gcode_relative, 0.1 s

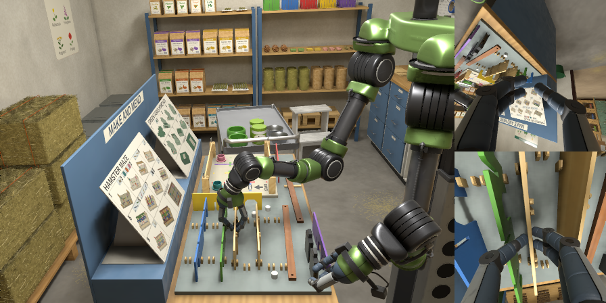R 585 32 952, -10 0 -100, -99 4 10, 3, tips 0 -11 146, 12 10 147, -12 10 147. L 405 467 1118, 46 -50 -73, 67 74 -8, 13, tips 0 15 146, 12 -14 146, -12 -15 147. Base. Camera 581 1106 1710, 2 -91 -40, -100 0 -4

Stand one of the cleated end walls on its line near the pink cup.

T1 G91 G1 X0.0 Y0.0 Z0.0 A0.0 B0.0 C0.0 S0.0
T1 M100 (thumb) 0.0 13.2 -8.3
T1 M100 (index) 0.0 -10.0 -5.3
T1 M100 (middle) 0.0 -10.0 -5.3
T2 G91 G1 X0.0 Y0.0 Z0.0 A0.0 B0.0 C0.0 S13.1
